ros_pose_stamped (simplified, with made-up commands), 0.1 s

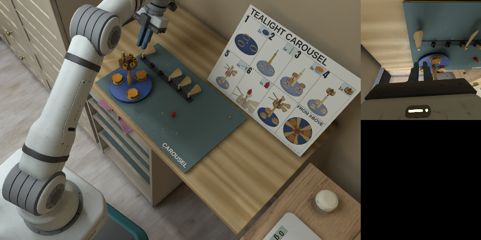R 636 123 100, -48 6 -87, -13 -99 0, 11. Camera 3 -403 938, 46 25 -85, 56 -83 7
pose: {position: {x: 0.6356, y: 0.1232, z: 0.0997}, orientation: {x: -0.966, y: 0.061, z: 0.250, w: 0.018}}
gripper: {position: 0.0108}

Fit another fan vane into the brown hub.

pose: {position: {x: 0.6422, y: 0.1248, z: 0.0804}, orientation: {x: -0.963, y: 0.103, z: 0.249, w: 0.029}}
